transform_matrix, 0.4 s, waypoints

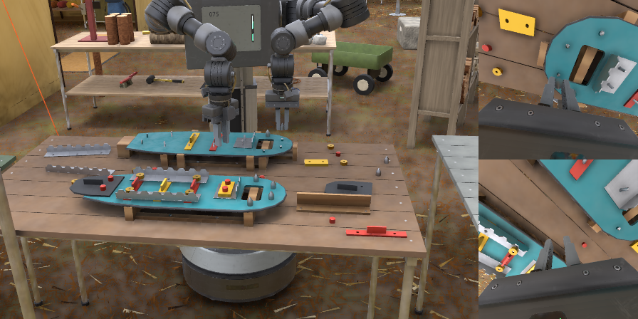R 616 -61 132, 0 0 -100, -69 73 0, 22. L 442 146 104, 0 0 -100, -14 -99 0, 15. Base. Camera 2108 -79 734, -91 4 -41, 6 100 -3
right matrix: -0.726 -0.688 -0.001 0.616 -0.688 0.726 -0.001 -0.061 0.001 0.000 -1.000 0.132; gripper: 0.022
left matrix: 0.990 -0.144 -0.004 0.442 -0.144 -0.990 0.002 0.146 -0.004 -0.001 -1.000 0.104; gripper: 0.015
base: 0.000 0.000 0.000

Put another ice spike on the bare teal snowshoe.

left matrix: 0.989 -0.145 -0.004 0.442 -0.145 -0.989 0.000 0.146 -0.004 0.000 -1.000 0.072; gripper: 0.000
